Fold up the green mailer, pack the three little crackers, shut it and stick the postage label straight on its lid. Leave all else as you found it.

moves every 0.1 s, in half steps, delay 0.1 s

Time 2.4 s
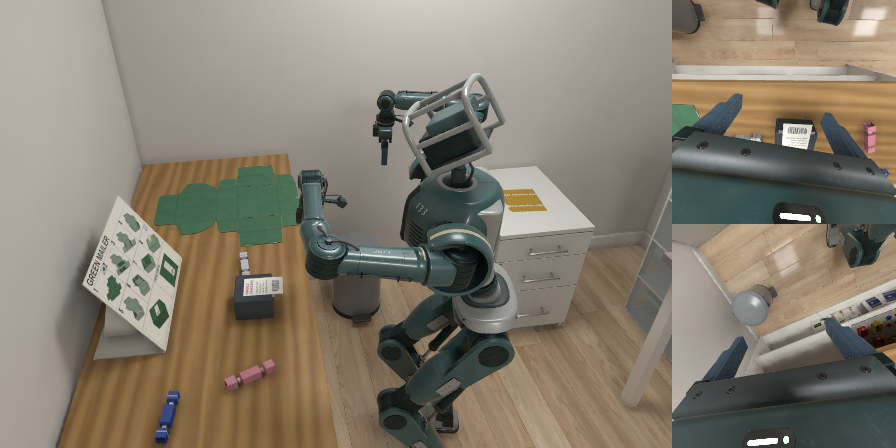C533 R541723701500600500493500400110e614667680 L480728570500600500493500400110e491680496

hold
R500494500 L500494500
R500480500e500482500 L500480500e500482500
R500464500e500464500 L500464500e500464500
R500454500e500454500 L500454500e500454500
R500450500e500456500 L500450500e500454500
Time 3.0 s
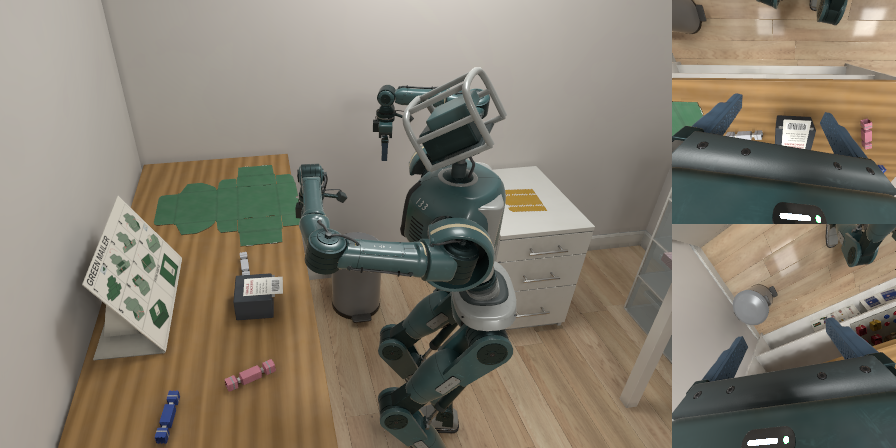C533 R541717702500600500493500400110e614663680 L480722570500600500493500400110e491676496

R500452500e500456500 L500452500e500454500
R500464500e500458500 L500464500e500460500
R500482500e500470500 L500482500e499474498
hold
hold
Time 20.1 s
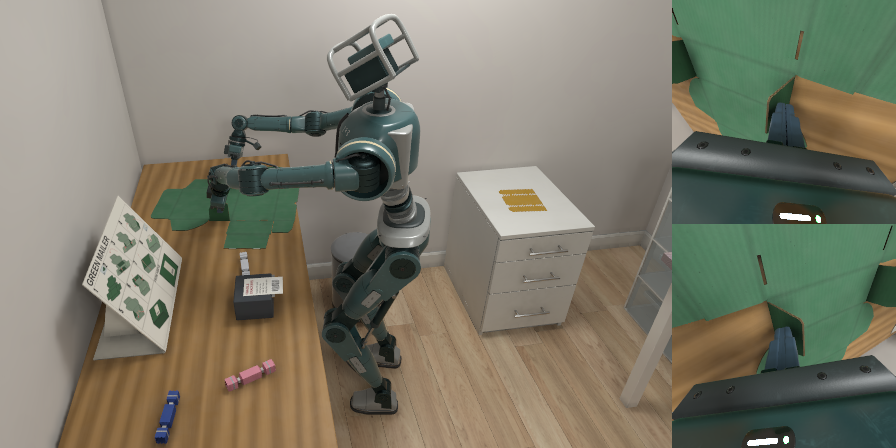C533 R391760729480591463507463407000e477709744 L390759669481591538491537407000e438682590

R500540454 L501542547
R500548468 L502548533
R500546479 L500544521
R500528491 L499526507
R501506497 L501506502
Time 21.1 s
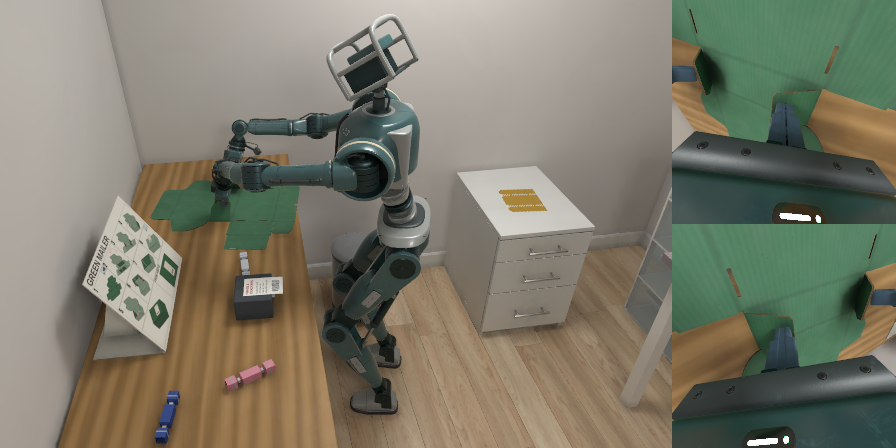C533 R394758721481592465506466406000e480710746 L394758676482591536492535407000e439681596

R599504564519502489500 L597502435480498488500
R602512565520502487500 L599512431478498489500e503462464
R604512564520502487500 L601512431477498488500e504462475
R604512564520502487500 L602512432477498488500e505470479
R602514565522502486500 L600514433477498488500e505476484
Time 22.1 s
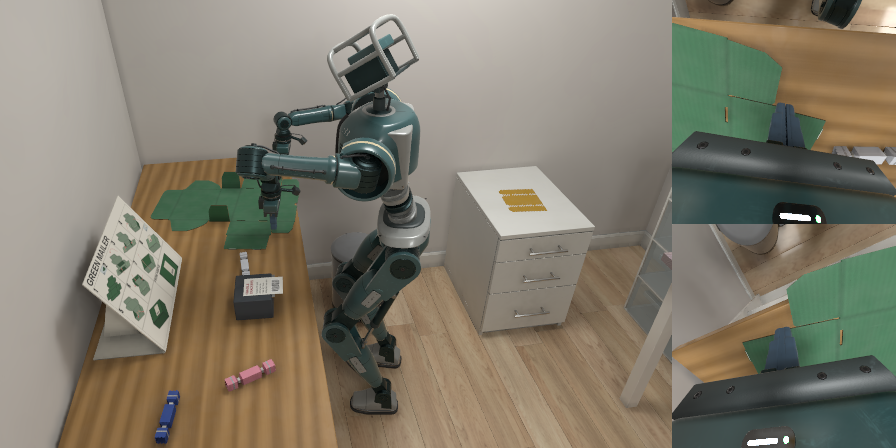C533 R444765751499600499499499400000e517705772 L442765645499600501499501400000e439666584

R501534497 L501534502e497542499
R501514497 L500514500500500500500e499520498
R502506499 Le500510500
hold
hold
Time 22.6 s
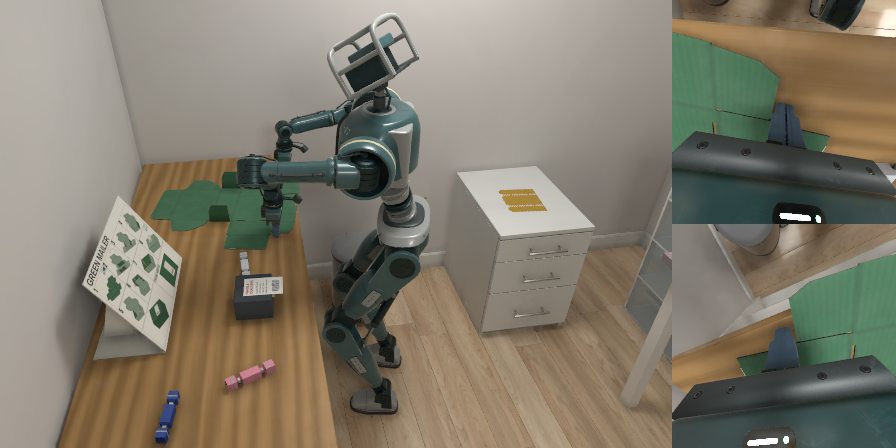C533 R444772751500600500499500400000e516707771 L443772645500600500499500400001e438674584

R507506492 L504508511
R514506483500502500500 L506506519500502500500
R513504482 L507504521
R508500489 L506502515
R502486492 L505486513
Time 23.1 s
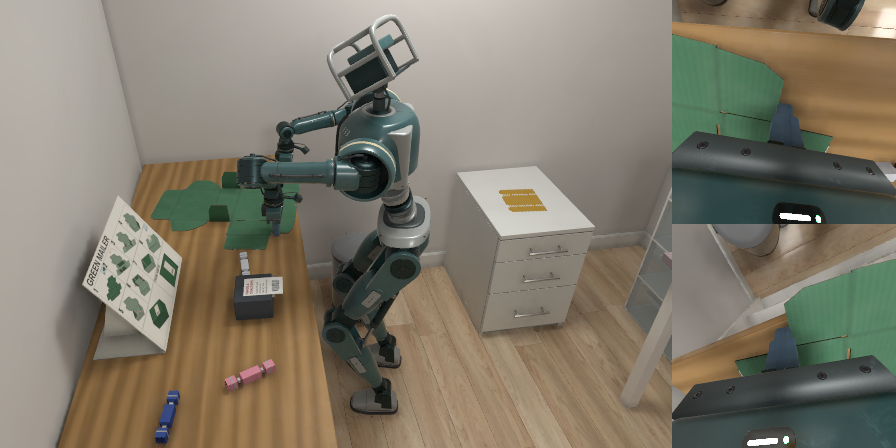C533 R446772749499600501498501400000e517708771 L443772647499600499499499400000e438674586

R501468490 L506468515
R499450478 L502450524
R499448473 L501446527
R499474494 L501472506
R499510519 L500508479e501496477
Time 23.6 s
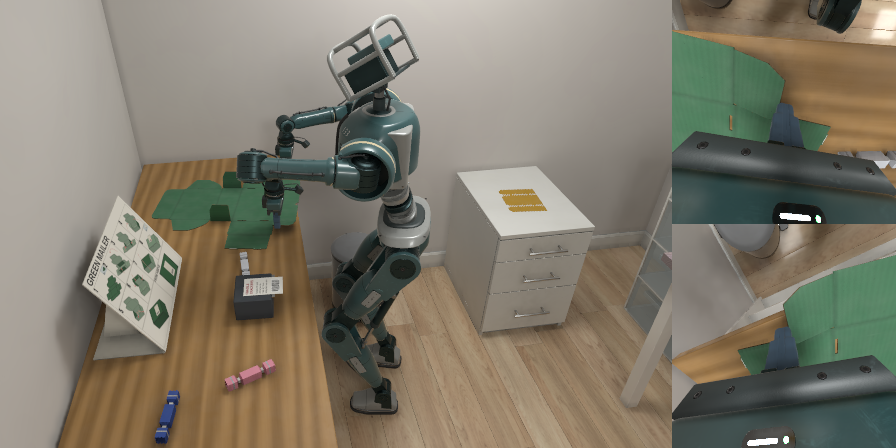C533 R446764747500600501498501400000e517705772 L444764649500600499498499400000e439670586

R498536529 L498538471e499514482
R500548521 L498548480e499524494
R500540500e498510496 L500538500
R499518482 L502518520503500501500
R497492474492500502500 L501494527509500500500
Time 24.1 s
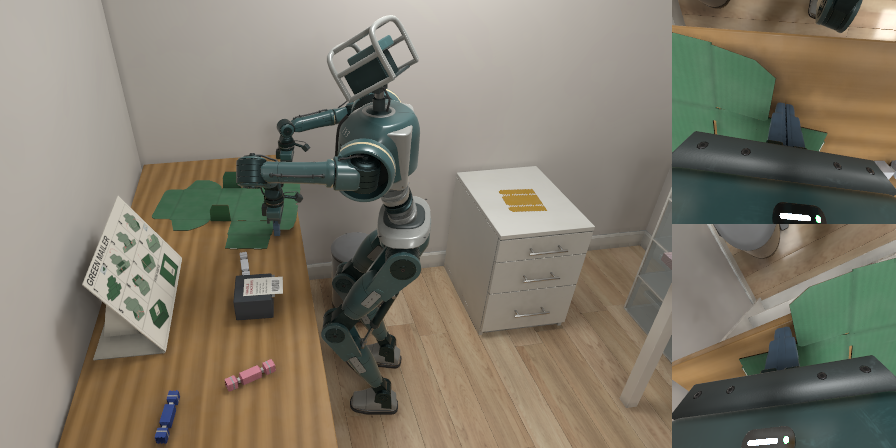C533 R446772751500600500498500400000e518707772 L444771646500600500498500400000e439673584

R501480472482500501500 L501480527518500499500
R500466463470500500500 L500464537531500499500
R500462454461498499500 L500458546541500500500
R499468444456498499500 L500460555543500499500
R499478436459498500500 L501468564540500498500
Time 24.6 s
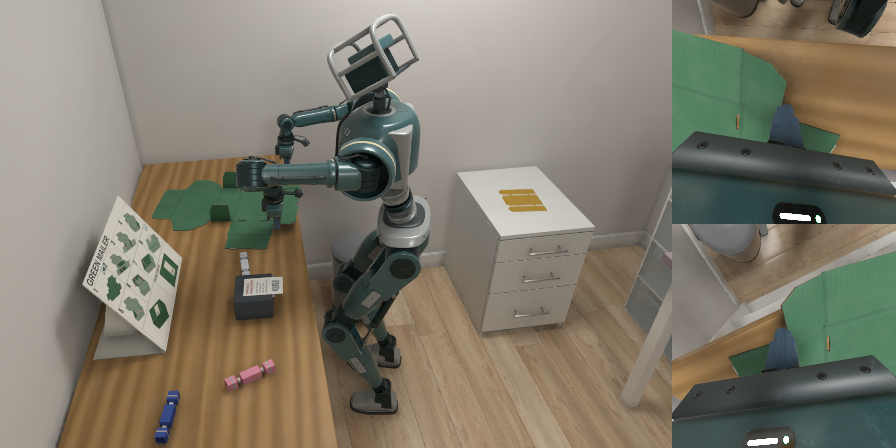C533 R446764745499598483498483402000e519705773 L444765651500598518498518402000e439672577

R497478440473500501500 L502478565525500500500
R498476435488500502500 L502480565513500499500e494500535
R499492432 L503496567504500500500
R499514436 L500512566
R499532444 L501532556
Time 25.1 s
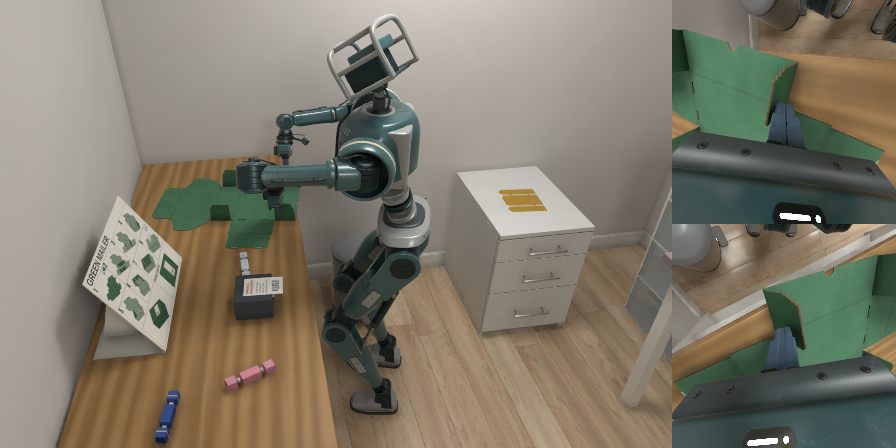C533 R446760728499593463499463407000e518707772 L444760668501593537498537407000e439675581

R499544453 L500544546
R500550468 L500548530
R499544482 L501544518
R499528494 L501528506
R499508498 L501510502500500500514
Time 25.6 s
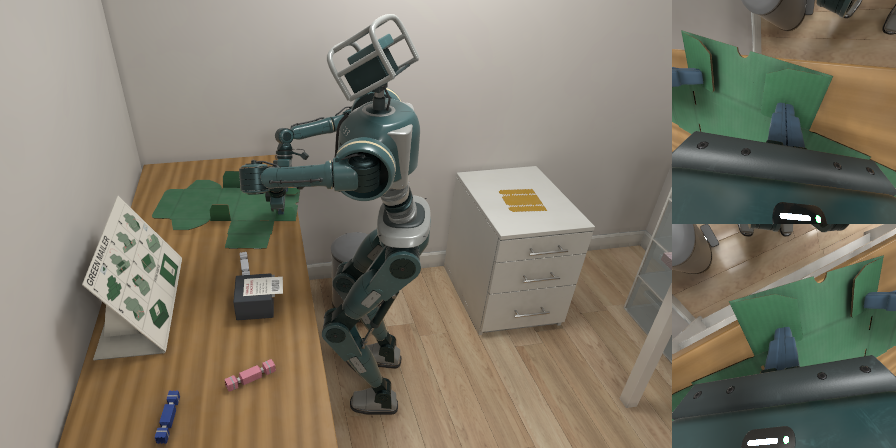C533 R446770717499593463499463407000e515714768 L444770679501593537498537407001e439683593

R499470503 L500480500e498480496
R497430504498496501510 L501450493499500498526e497458486
R486418499501482506509 L500424488
R475434488503464510516 L501418490501502502521
R466464480503454514500 L500430491497514504500
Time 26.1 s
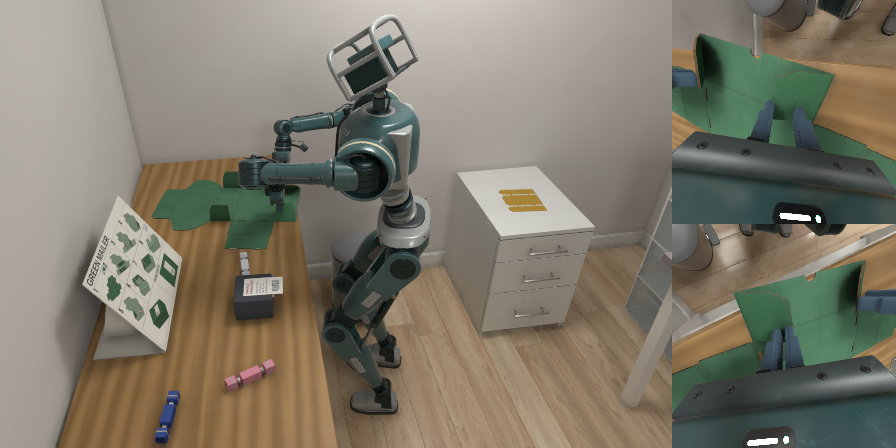C533 R444759718499593463504463407009e513711769 L444760678501593538499538407030e438677591

R462486477502450517513 L501446490496526505513
R461496476504450516500 L506470490492540507500
R461498476504450516509 L505490488490550510509
R461498476504450516500 L504500486488556511500e501494513
R463498475505450518510 L505500488488558511508e501492513
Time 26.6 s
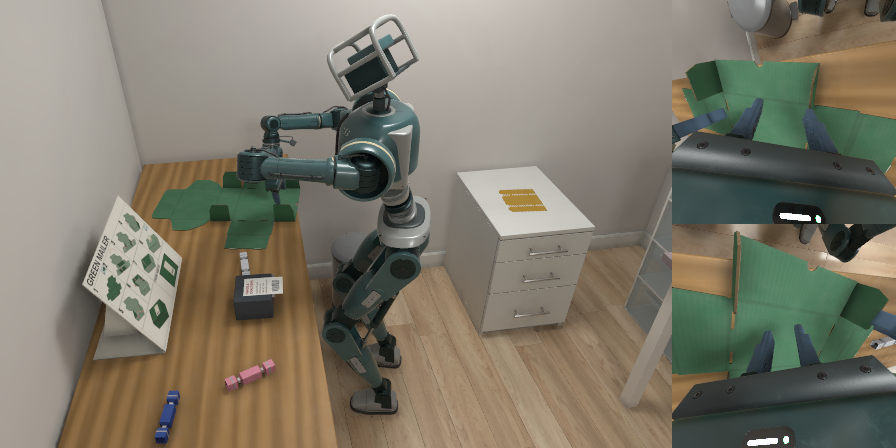C533 R433754711502594467554471421034e498712761 L445749675506595531466531411061e439670589

R463496475503450519500 L505500488490558510500e501496518
R461496476502450517509 L504500486491556512509
R460496474502450517500 L504502486489556513500
R462498473505450518509 L504500486488558511508
R461498476505450518500 L504500486488558511500
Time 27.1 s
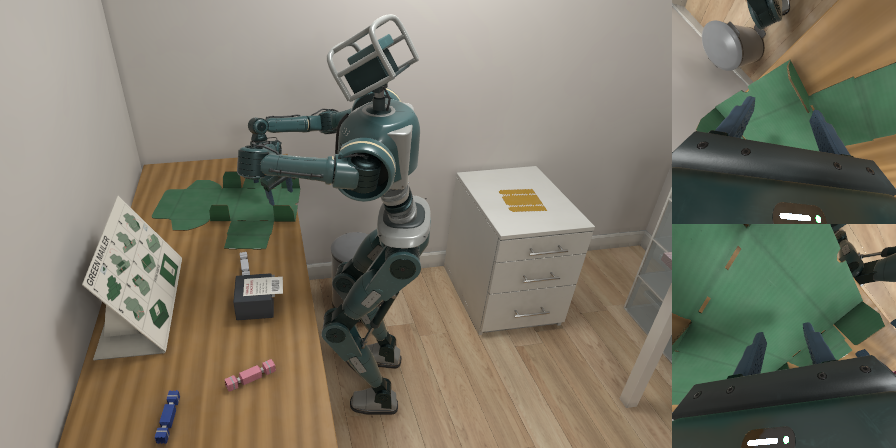C533 R424753705502596471585483450052e489711755 L446749672508598518426518435078e439669592

R460500474504450516513 L504500486490556510508
R460510477502454517500 L502502487491556512500e502488517
R461522478502460515518 L502504487489556513507e503484519
R466540484501472511500 L502522487490552510500
R472556490500486504517 L501544490490542508500
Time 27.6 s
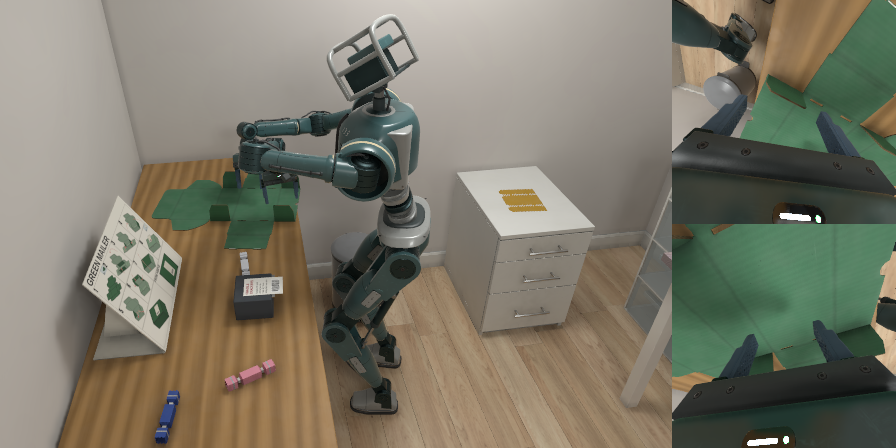C533 R414755698500597475600497491082e480710747 L447749668504600505402505481100e439667596

R477562495499494503500 L499562494494526506500
R482556496 L500562500
R490536499498500501500 L500540500
R497514499
L500502500
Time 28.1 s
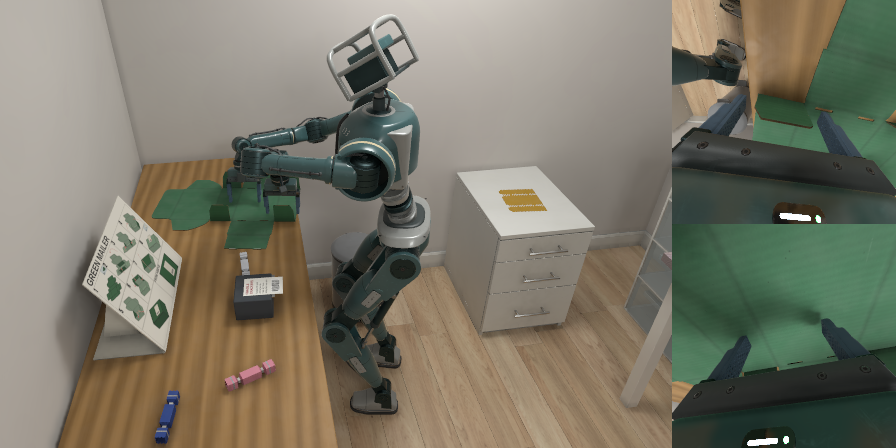C533 R408768697500597474600499499099e477714740 L447762667500600500400500502100e439674600

hold
R500502500 L500500500500500500497
R501510502 L498500501
R501520502 L496500502
R501526502e502502499 L495502503
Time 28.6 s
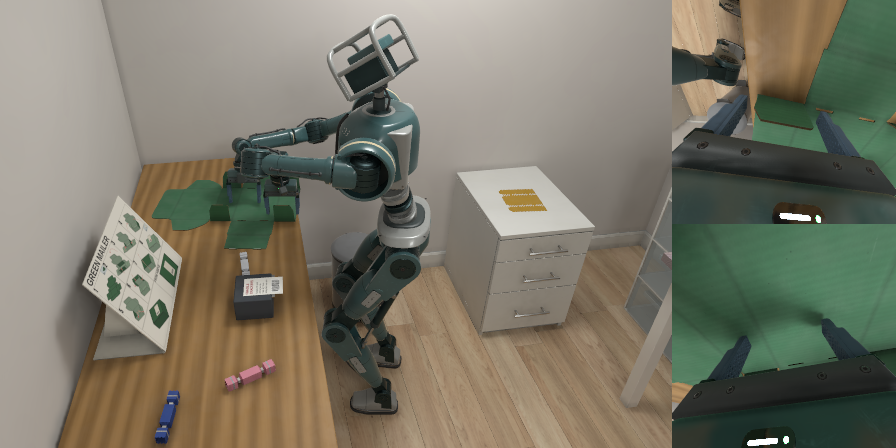C533 R408769697500597474600500498099e478714740 L447762667500600500400500502097e439674600

R501524502500502500500 L492502502500500500495
R501526502 L483496502
R501530502 L471486502
L462472501e500482491
L451464502500500500493e501476493
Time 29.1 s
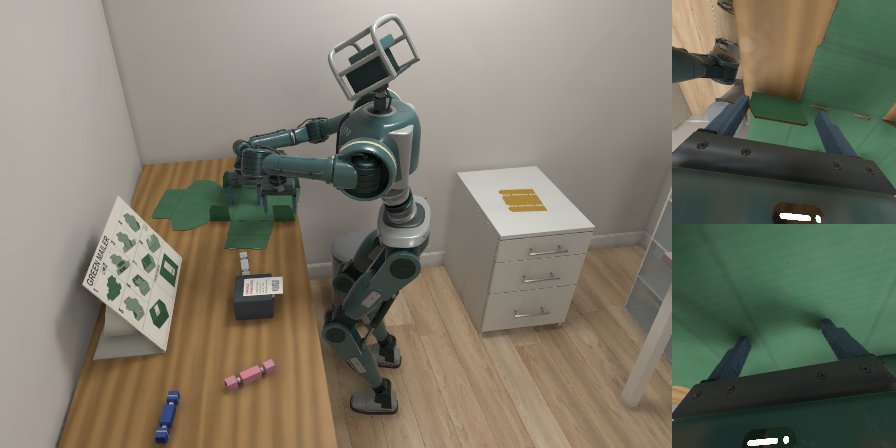C533 R408771697499596474600500498099e478714740 L444761668500600500400500502093e439674600

R504530503 L440464503
L432470501501498502487
L428484498
L427500499500500504487
L434516500
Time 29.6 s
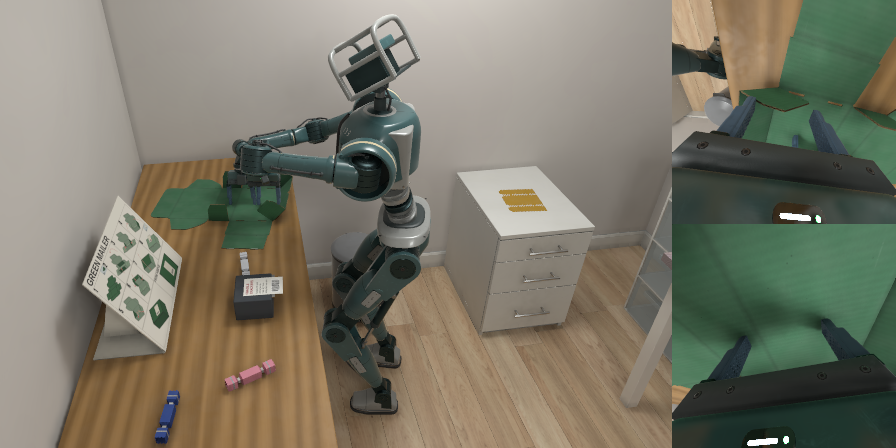C533 R407771697499596474600501497099e477714740 L432751668502600501400502502076e439671598

L443528500
L463526500
hold
hold
hold
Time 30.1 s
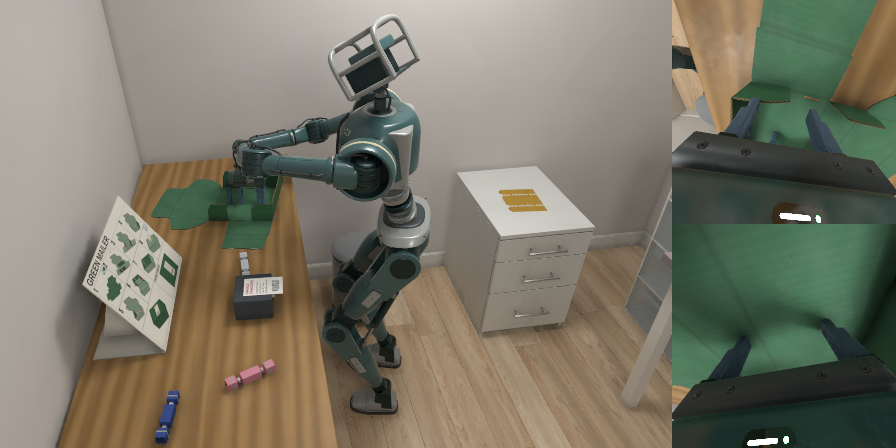C533 R407771697499596474600500497099e477714740 L420752668501600501400501502065e439674600

R507484508502500499500
R510440518502502499495
R516404532501504502500
R533402543503502501490
R547412547504500500500
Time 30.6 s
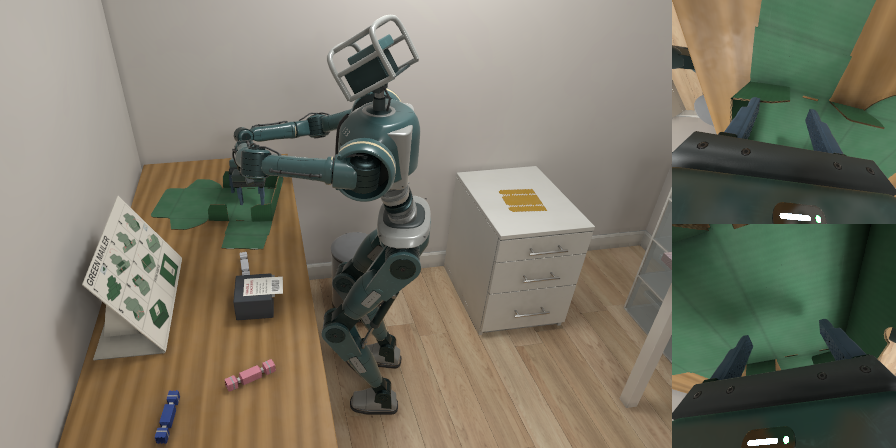C533 R411758702498597475600500495090e479711746 L420752668501600501400501502065e439674600

R561424544506498499491
R582454525508498498500
R597488506508500498491e558492550
R581532485507500496500
R550566470505500497493
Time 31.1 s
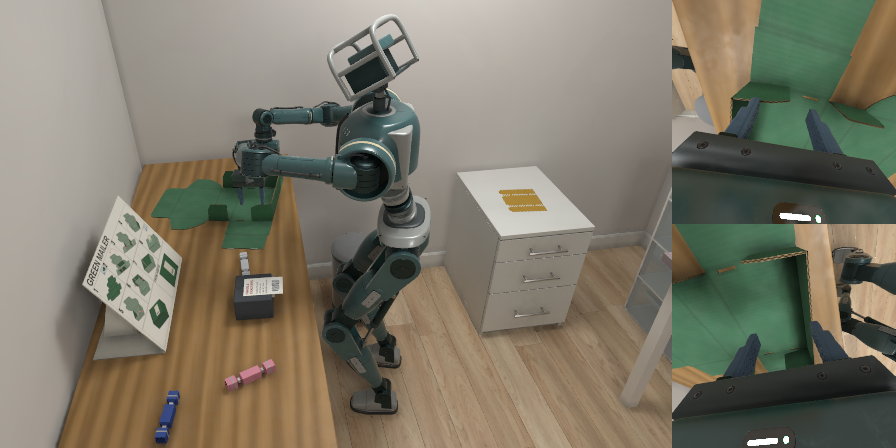C533 R431745709498598481600501495070e491706760 L420752668501600501400501502065e439674600

R519584464
R499582469499500498492
R486574475
R483564482
R488548491
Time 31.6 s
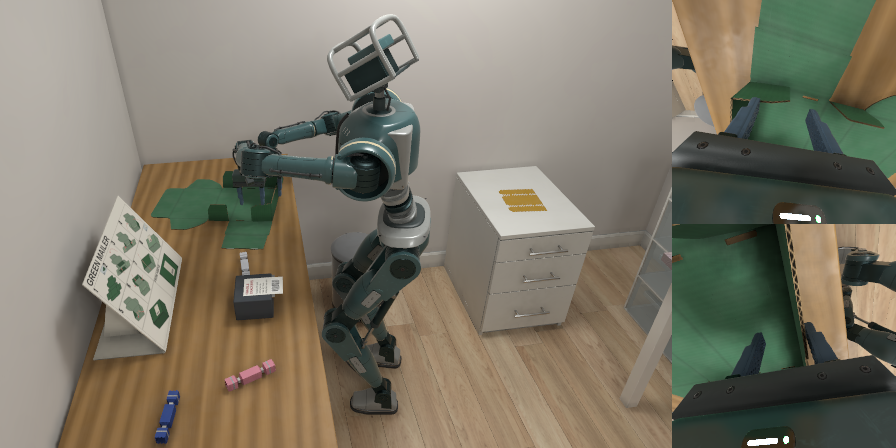C533 R433767700500598482600499495056e493715756 L420752668501600501400501502065e439674600

R495536498
R497532499
R497530499
R500528500 L504516500
R500528500
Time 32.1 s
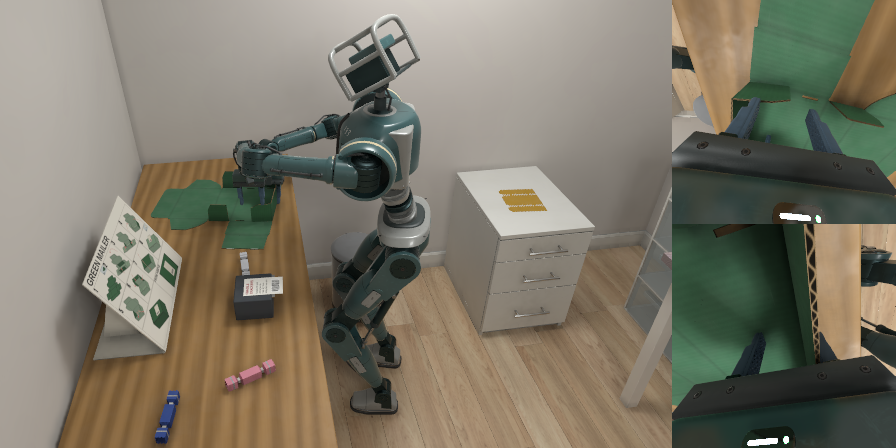C533 R432771700498598482600502495055e493716755 L420752668500600501400500502065e439674600

hold
hold
L476492502498500505508
L446472502499500510520e504476507
L412474505501502518500
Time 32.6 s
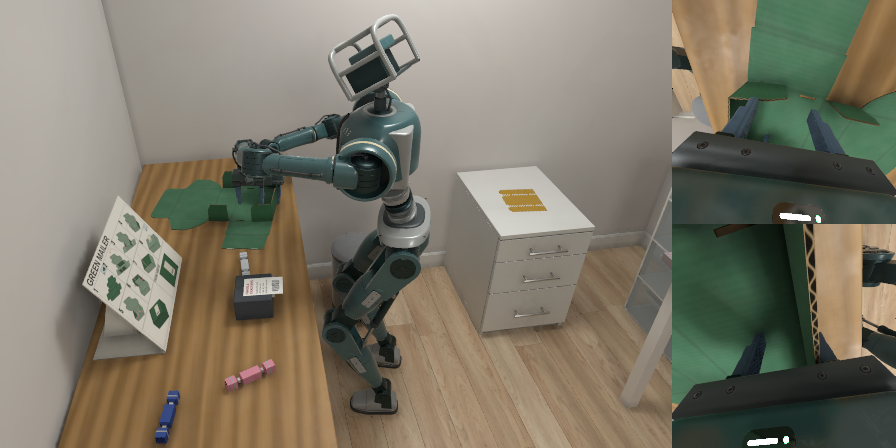C533 R432772700497598483600503495054e493717755 L417751668498600500400498502074e439674600

L394496506500502521519
L384512505501502522500
L389518506503502521506
L421548505502502515500e510538538
L456576504500502509500
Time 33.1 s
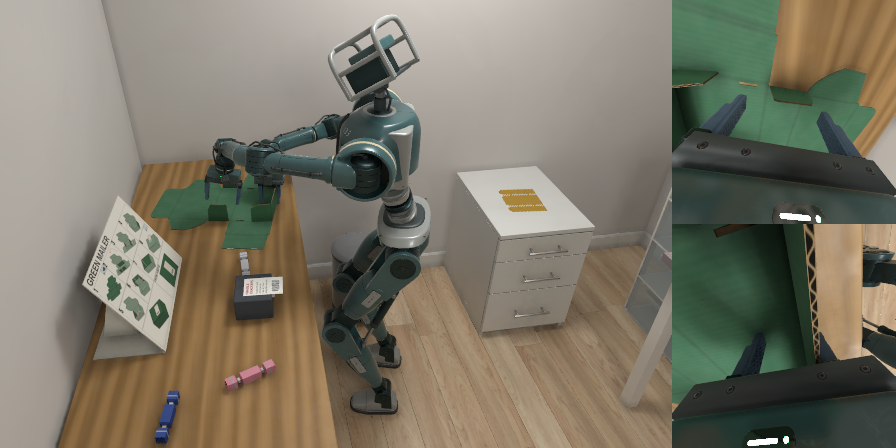C533 R432772700497598483600503495055e493717755 L391751669481598501402481504100e441676607

L481578503
L496560502501500502494
L507532501
L515510498499500498489
L522488499499500494500
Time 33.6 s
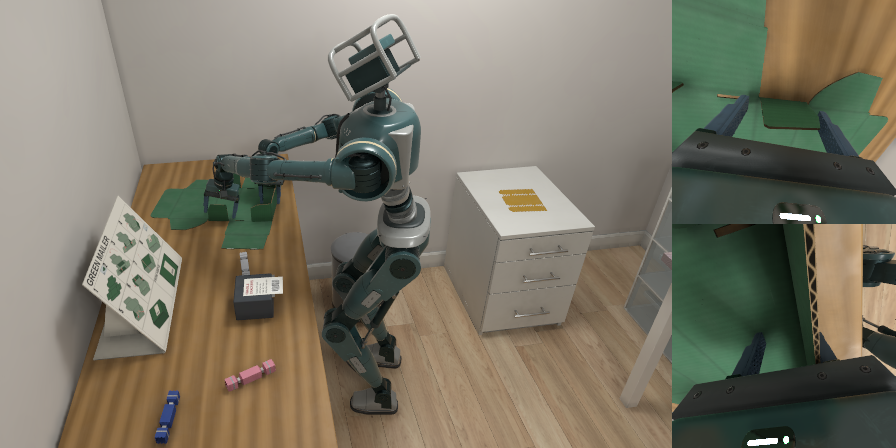C533 R432772700497598483600503495055e493717755 L389764669478597502403478504090e442686612

L533476502499500487500
L539470501499500482500
L544472501499500478500
L548476501498500476500
L553482501497502479511e497480490
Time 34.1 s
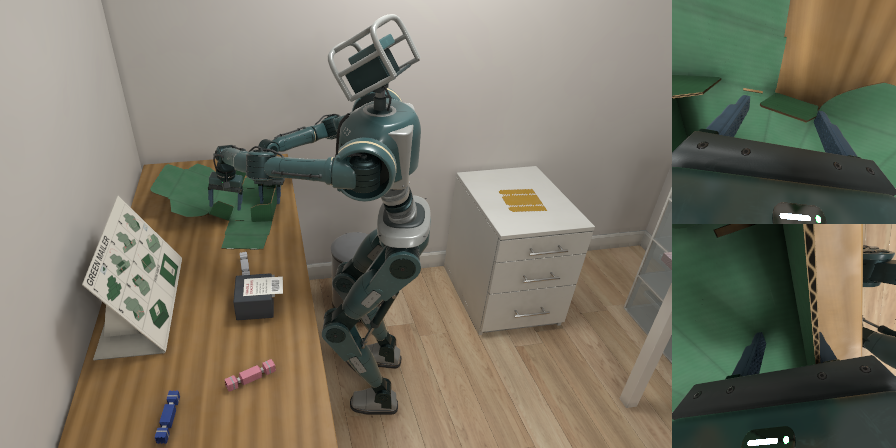C533 R432772700497598483600503495055e493717755 L396756669488599501401488504091e441681608

L557488500498502480500
L556496499498500480516
L559502499
L557508500499500489485
L550516500
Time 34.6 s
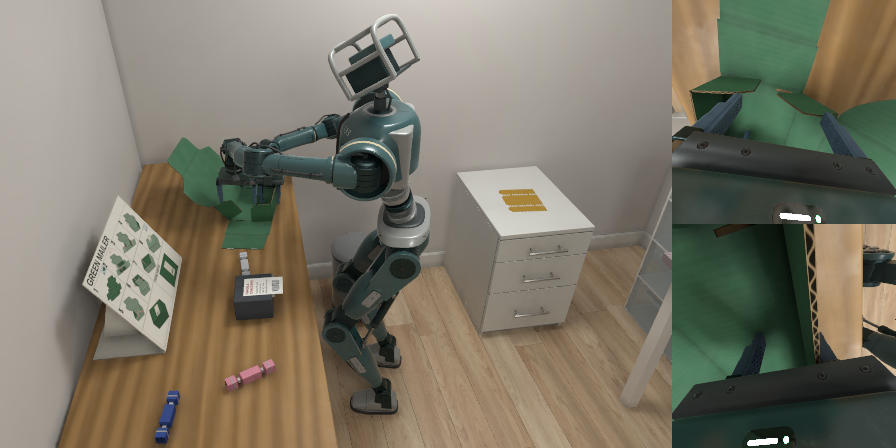C533 R432772700497598483600503495055e493716755 L409751668497600500400497504110e440675604

L540524498500500491476
L529530498
L521532500
L511530503e501510511
L509532504
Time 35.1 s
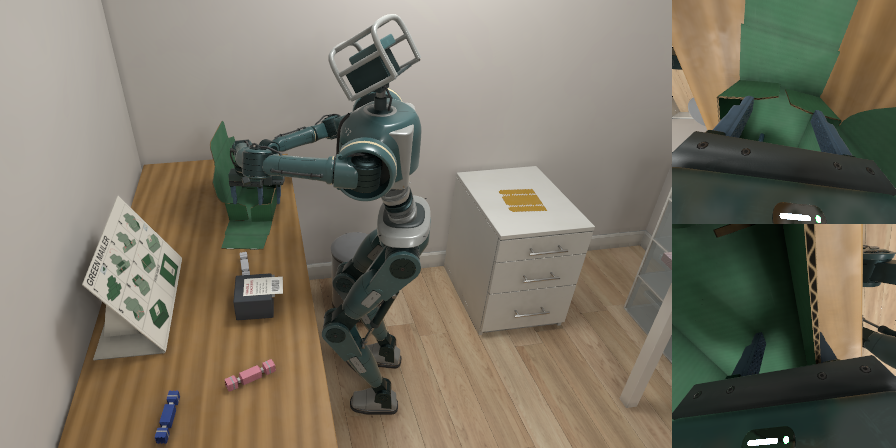C533 R432772700496598483600503495055e493717755 L416752668498600501400498504081e439675601

hold
hold
hold
R504480507
R508432514
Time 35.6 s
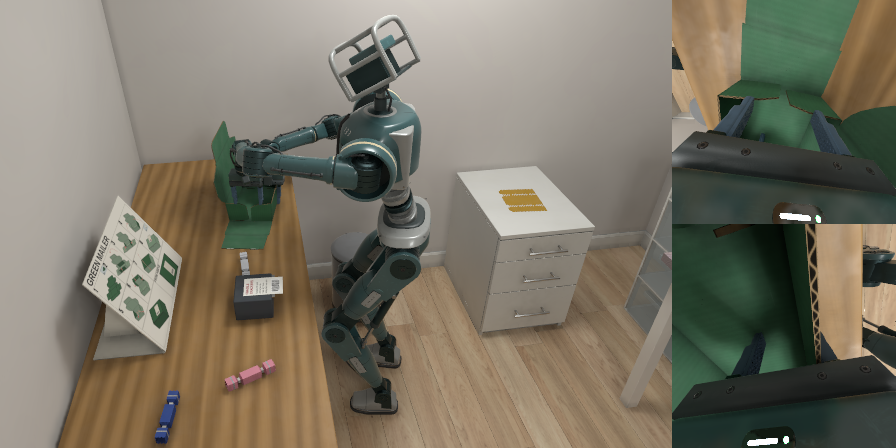C533 R432771700497598483600503495056e493717755 L416752669499600500400499504081e439674602

R506394524
R508392535499498498494
R503408555
R498426574499500498486 L504532500
R490454594
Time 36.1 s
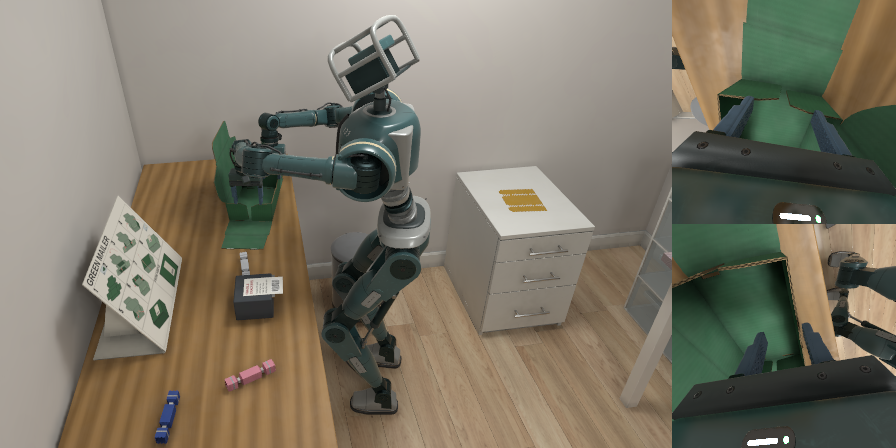C533 R434747710499598482600501496045e495707762 L416752669499600500400499504081e439674602

R486480606499500498483
R484492612e531470526
R483494610500506500490
R481498597501524497500
R480504580503542496497
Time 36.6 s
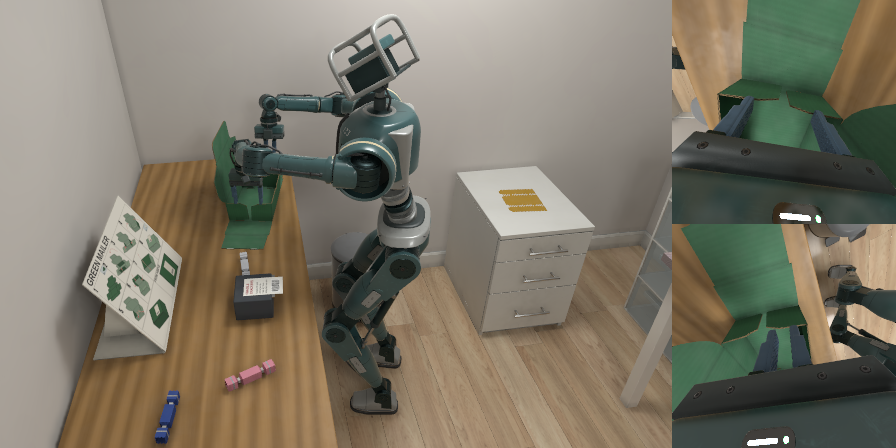C533 R431741738499598482600500492018e502699769 L416752669499600500400499504081e439674602

R483510560506554494500
R485512547506558494497
R484512541505560493500
R485512538505560493500
R485512538506558494500
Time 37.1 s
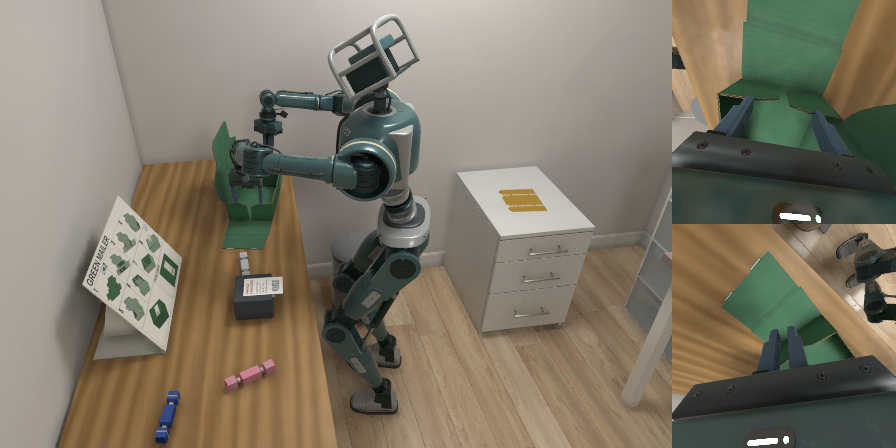C533 R427743753496599487582496444012e503698770 L416752669499600500400499504081e439674602

R486512540506558494497
R486512540505558493500
R487512539505558493500
R487512539505558493500
R487514539505558493493
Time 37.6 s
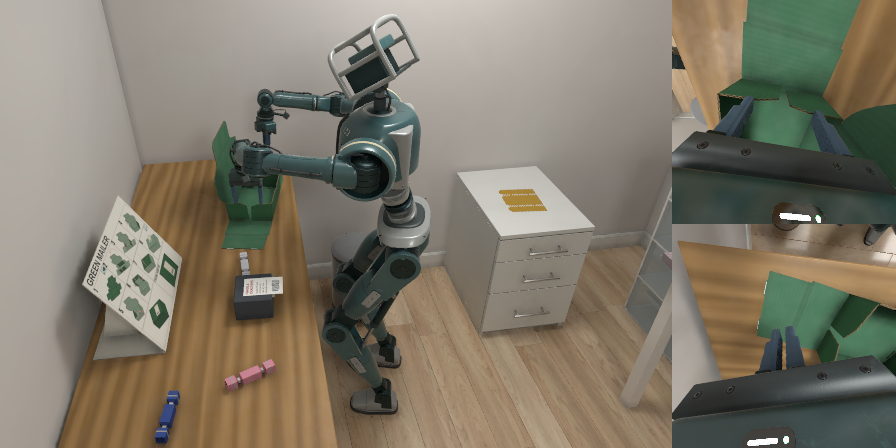C533 R424745763496600495541496409007e501699769 L416752669499600500400499504081e439674602

R486520540506558494500
R486532542506556494500
R492564539504538495500
R495594532501520497500
R497602524e495524487
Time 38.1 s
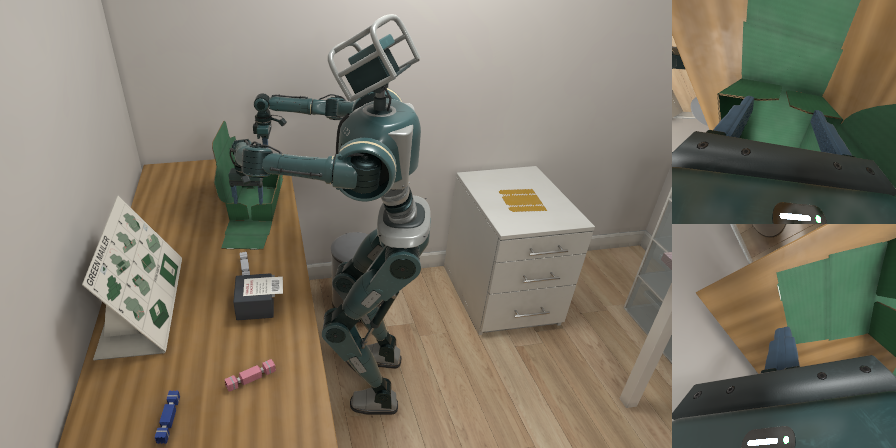C533 R422755773500600500497500400000e497701766 L416752669499600501400499504081e439674602

R497588515
R498564505
R497542499
R497522499
R498510501502500499500
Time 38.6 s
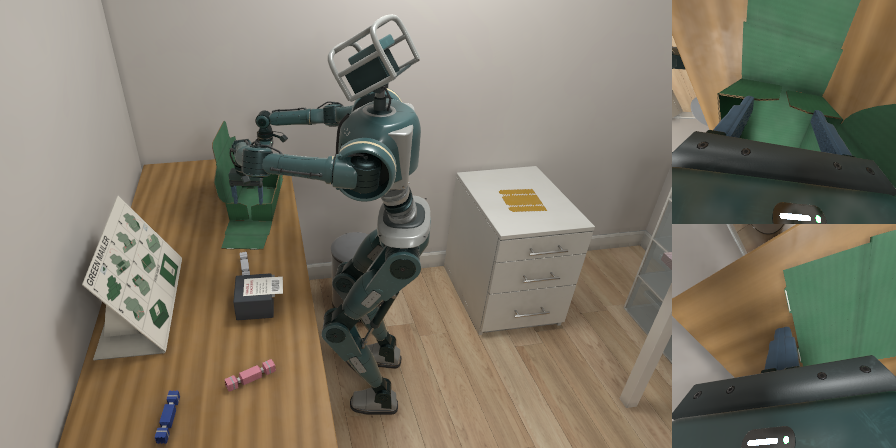C533 R422772776500600499496499400000e495707762 L416752669499600500400499504081e439674602

hold
hold
R497506490
R498504480
R498504480
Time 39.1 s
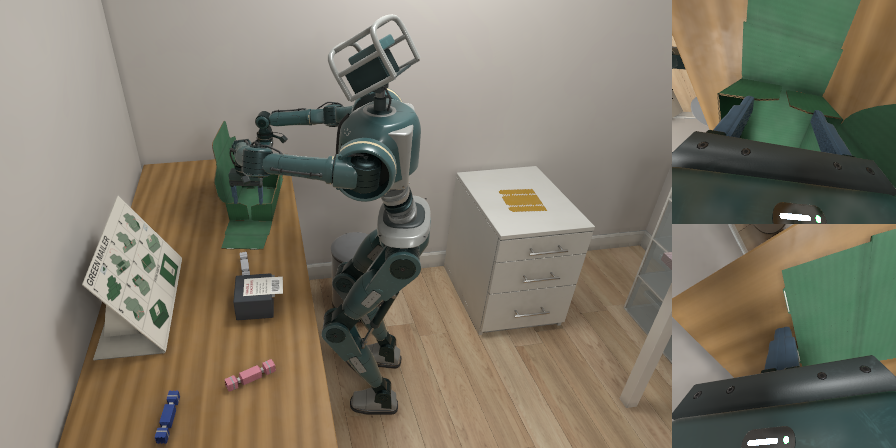C533 R422772775500600501496501400000e495707762 L416752669499600500400499504081e439674602

R498500492497500499500
R496488493488500500500
R497474490479500500500
R496462489469498501500
R497454481460498502500
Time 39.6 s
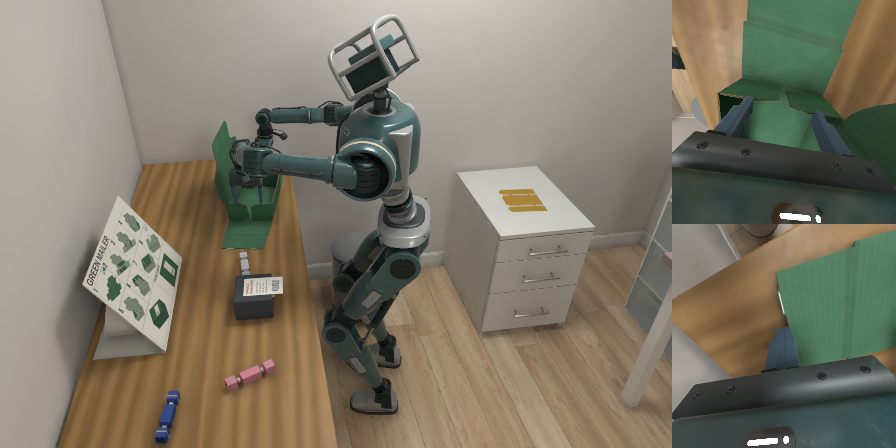C533 R422768774499600492495492400000e495706763 L416752669499600500400499504081e439674602

R496454468456498504500
R493456454461498503500
R490468444474498507500
R488476441490498515500
R487472439498498522500
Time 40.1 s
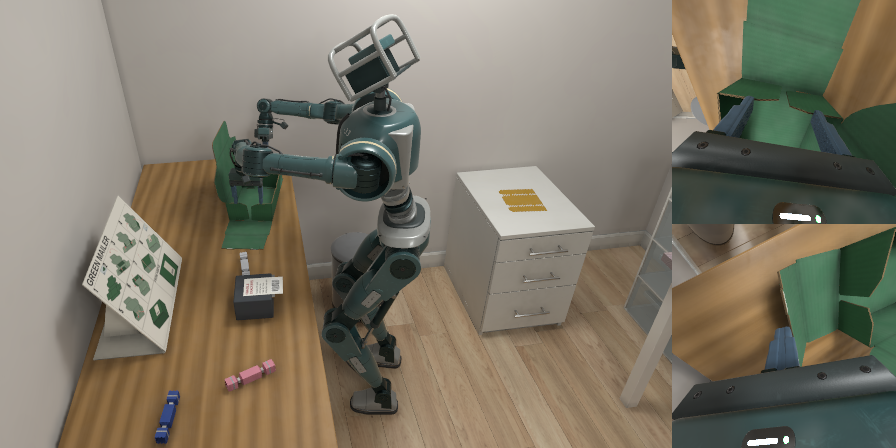C533 R421757765495593464497463407000e495704763 L416752669499600501400499504081e439674602

R486454446499500528500
R486450446499500530500
R486456446500500530516e544494521
R488474454502500517500
R491488464505502504531
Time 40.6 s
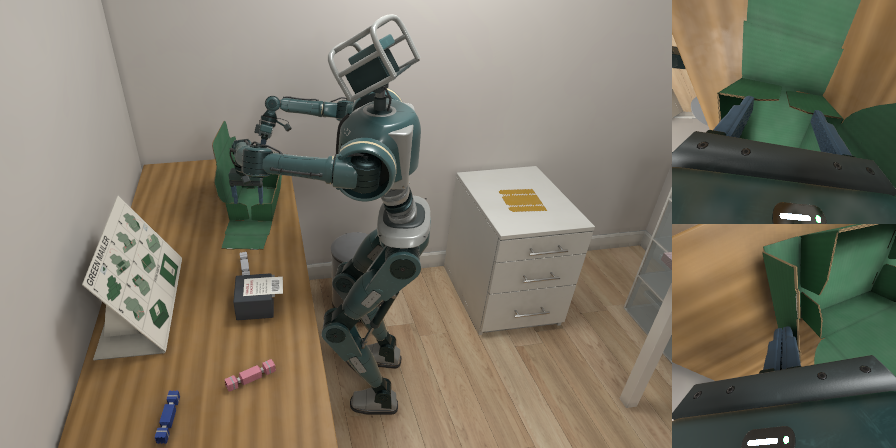C533 R418746750472589465507465407005e508706769 L416752669499600501400499504081e439674602

R493498467504502500500
R493500467504502500528 L504532495499500498497
R493502467506502499500
R494502464506502499526 L507534496499500498494
R494504464
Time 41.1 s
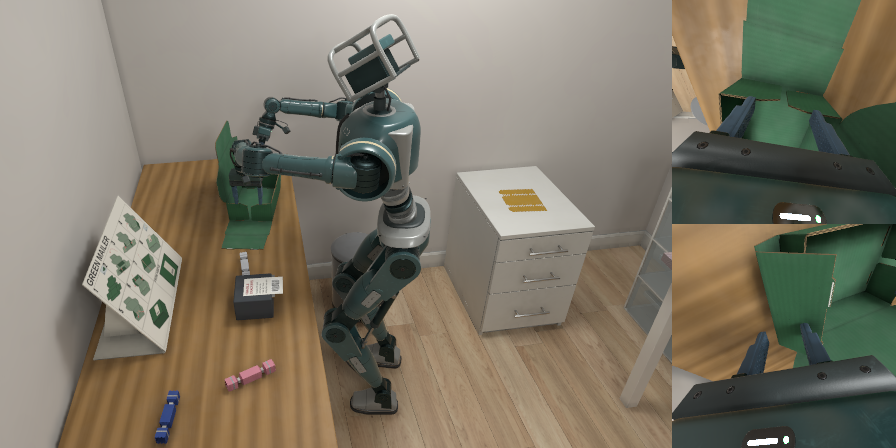C533 R417744741471591470505470405050e507706769 L416753669499600501400499504074e439674602

R495508462499500498520
R495516457496498500500
R493526449493498499500 L507532496
R492538445
R494546444
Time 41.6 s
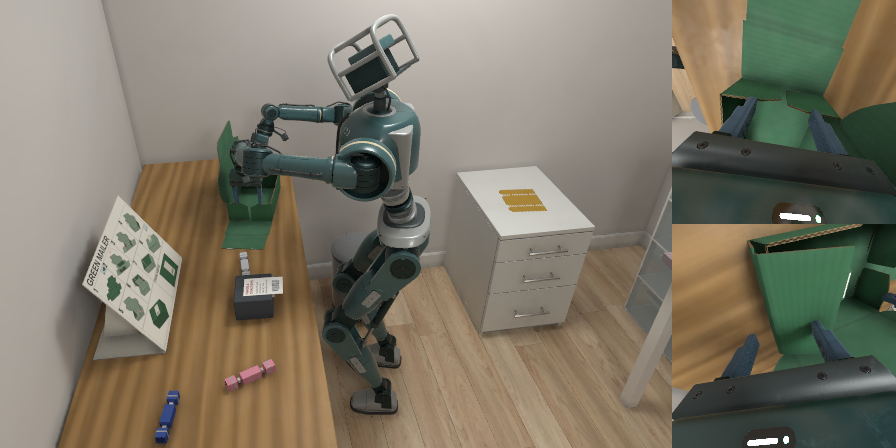C533 R416748729471590467506467406074e504709766 L416753669499600501400499504073e439674602

R497534465
hold
hold
hold
R501516502520506498494
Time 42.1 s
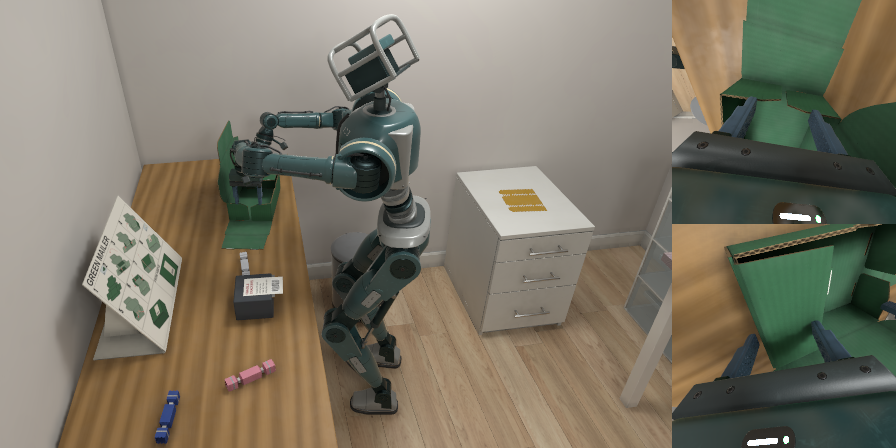C533 R416753722471590467506467406074e503712764 L416753669499600501400499504073e439674602

R505528504539512497482
R505532509542512497500
R503534514536510499482
R502542517524508498500
R500548516512504498483
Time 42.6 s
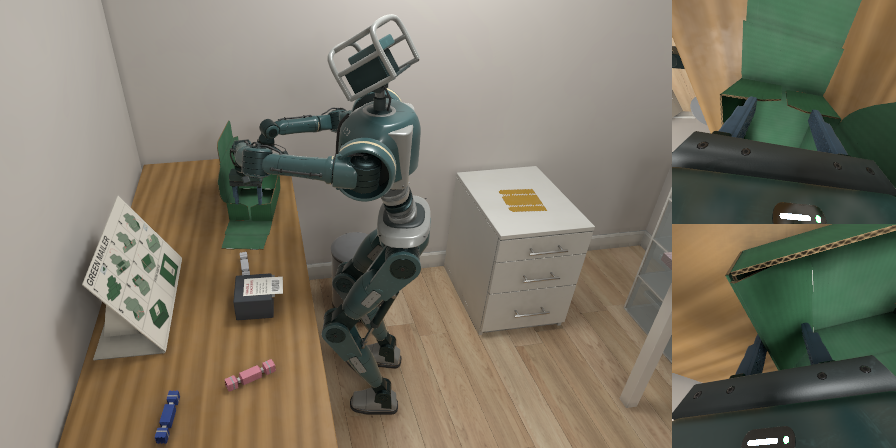C533 R417759725470595497497496400045e500713762 L416753669499600501400499504073e439674602

R498550517
R500544516502500499482
R498528517
R500512516500500500477
hold
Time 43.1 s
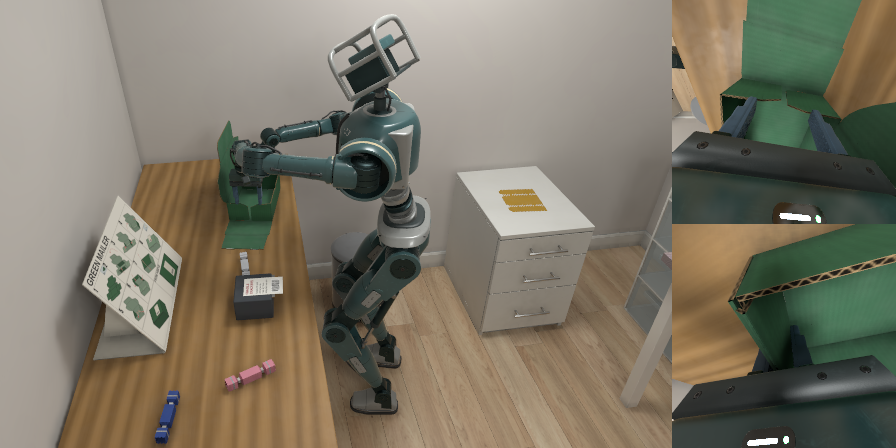C533 R417767728470595501496500400016e501715761 L417753669499600501400499504073e439674602

hold
hold
R497504504
hold
hold
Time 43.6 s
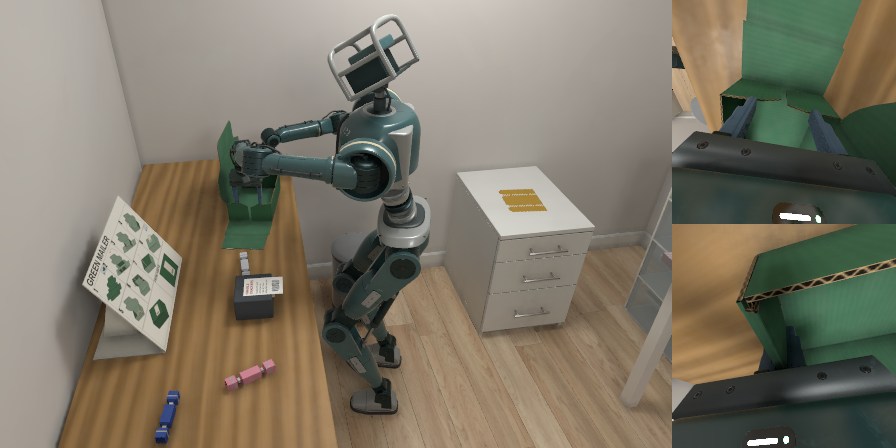C533 R417768729470595502496501400009e501715761 L417753669499600501400499504073e439674602

R497506504497500499505
R499514503
R499522503
R497532504
R499540503
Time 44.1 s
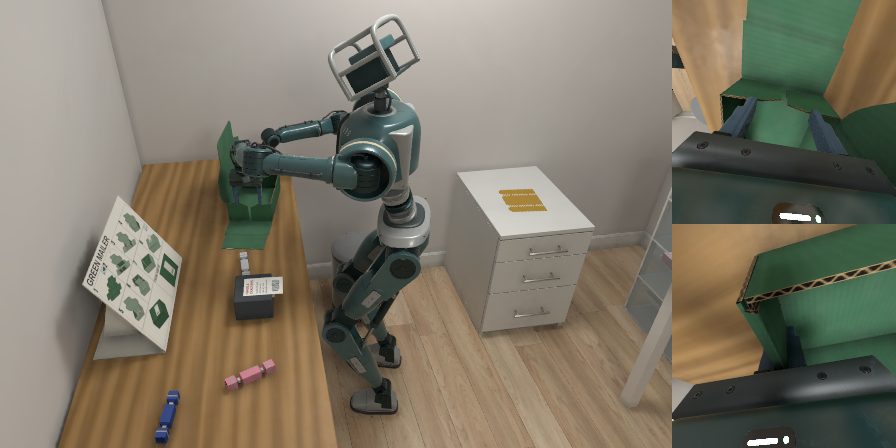C533 R417768729470595502496501400009e501715761 L417753669499600501400499504073e439674602

R499538503
R502532504498502496505
hold
hold
R502530504498500496500
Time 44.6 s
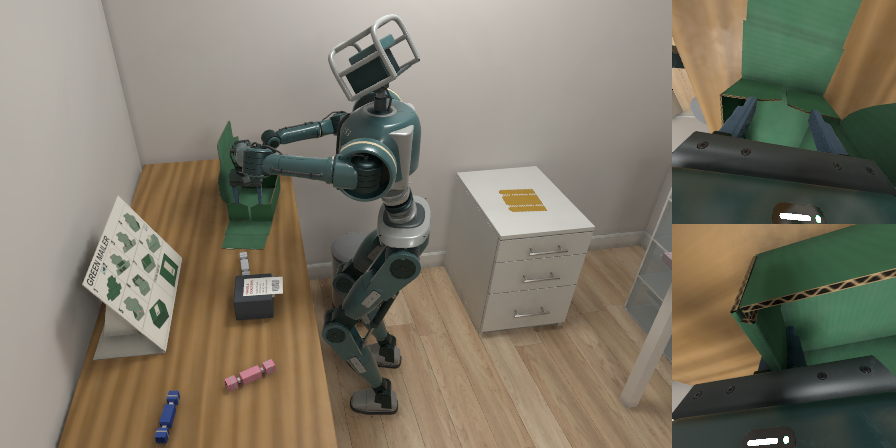C533 R417769729469595502496501400009e501716761 L417753669499600501400499504073e439674602

hold
hold
R502534504498500496507
R500536504
R500536504
hold
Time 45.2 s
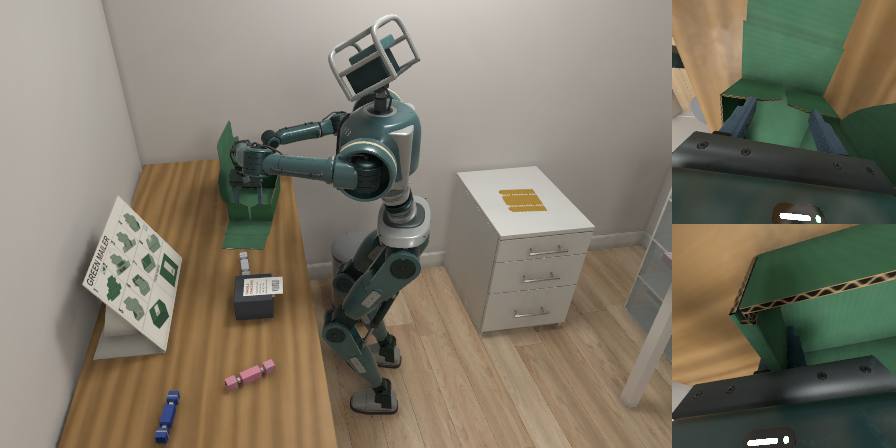C533 R417770729470595502496501400010e501716761 L417753669499600501400499504073e439675602

R499532503
hold
hold
R499524503 L506490483498498496497
R499518503 L505452468498492496488
